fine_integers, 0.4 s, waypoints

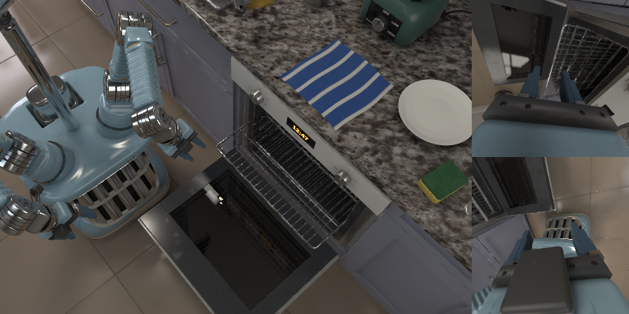R 440 -166 695, 7 39 -92, -5 -92 -40, 78. L 493 204 758, 17 38 -91, -4 92 38, 41. Camera 1004 -86 1851, -34 30 -89, 65 76 0
44022,-16559,69462,-27317,921,-815,7801,49295,20449,75812,-66,29095,5810,4076

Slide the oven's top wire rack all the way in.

45166,-14145,59328,-24302,1514,-1312,7001,54175,20423,68105,22,26709,9491,1865
